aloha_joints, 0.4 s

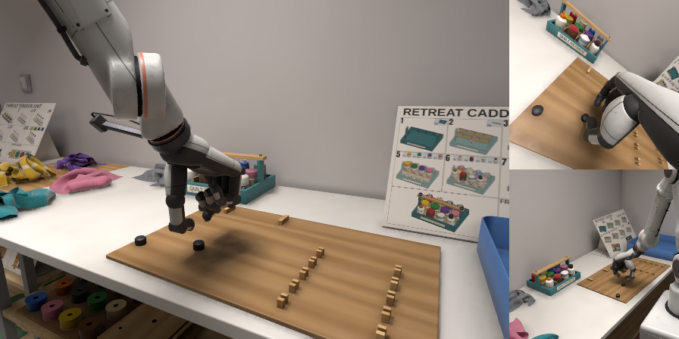R joints 44 16 135 89 25 -133, 463 -254 53, 1 0 -100, 99 -13 1, 17, tips 24 39 155, 25 93 157, 9 62 106, -14 57 94, -31 55 84. Torso joints 511. Base. Camera -17 -573 298, 89 38 -23, 39 -92 -1
[0.773, 0.274, 2.354, 1.560, 0.438, -2.322, 0.12, 0.024, 0.039, 0.155, 0.025, 0.093, 0.157, 0.009, 0.062, 0.106, -0.014, 0.057, 0.094, -0.031, 0.055, 0.084, 0.511, 0.000, 0.000, 0.000]

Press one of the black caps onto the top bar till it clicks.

[0.775, 0.274, 2.354, 1.541, 0.429, -2.301, 0.12, 0.024, 0.040, 0.155, 0.025, 0.093, 0.157, 0.009, 0.062, 0.106, -0.015, 0.057, 0.094, -0.030, 0.055, 0.084, 0.511, 0.000, 0.000, 0.000]
